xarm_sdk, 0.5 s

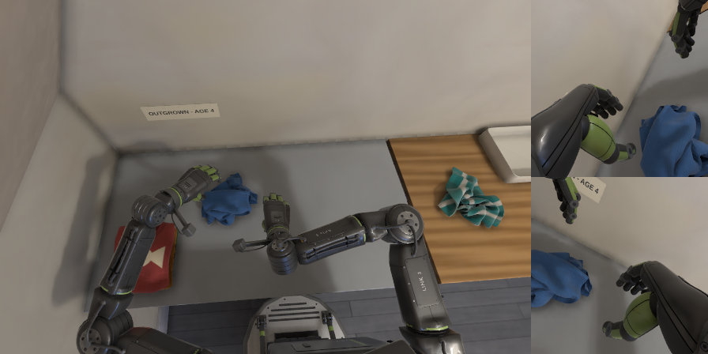R 446 125 160, 29 11 -95, 96 -10 28, 62, tips 15 9 124, 21 85 125, 4 86 125, -12 85 121, -28 88 109. L 536 299 188, 33 -18 -93, -66 66 -36, 58, tips 15 -10 124, 21 -83 125, 4 -83 126, -13 -83 121, -28 -86 109. Base. Camera 181 147 920, 46 -3 -89, -6 -100 0
right.set_servo_cartesian([445.8, 124.8, 159.9, 163.8, -7.9, 86.2])
right.set_gripper_position(548)
right.move_thumb(14.7, 8.6, 124.2)
right.move_index(21.3, 85.2, 125.2)
right.move_middle(3.7, 85.8, 125.1)
right.move_ring(-12.3, 85.4, 121.2)
right.move_little(-27.7, 88.1, 108.9)
left.set_servo_cartesian([536.1, 299.0, 188.0, -158.7, 5.9, -132.5])
left.set_gripper_position(511)
left.move_thumb(14.8, -10.3, 124.2)
left.move_index(20.7, -83.0, 125.4)
left.move_middle(3.9, -83.2, 125.6)
left.move_ring(-12.6, -83.5, 121.4)
left.move_little(-27.8, -85.7, 108.9)
base.move(0.0, 0.0, 0.0)

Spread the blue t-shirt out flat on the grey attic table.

right.set_servo_cartesian([512.6, 121.2, 118.3, 173.4, -2.9, 97.4])
right.set_gripper_position(549)
right.move_thumb(14.7, 8.8, 124.2)
right.move_index(21.2, 85.4, 125.2)
right.move_middle(3.8, 86.0, 125.2)
right.move_ring(-12.3, 85.2, 121.2)
right.move_little(-27.6, 88.1, 108.9)
left.set_servo_cartesian([542.5, 327.8, 205.5, -165.9, 3.4, -140.7])
left.move_thumb(14.8, -9.7, 124.4)
left.move_index(20.4, -82.9, 125.0)
left.move_middle(4.0, -83.4, 124.9)
left.move_ring(-12.8, -83.3, 121.6)
base.move(0.1, -0.1, 0.0)
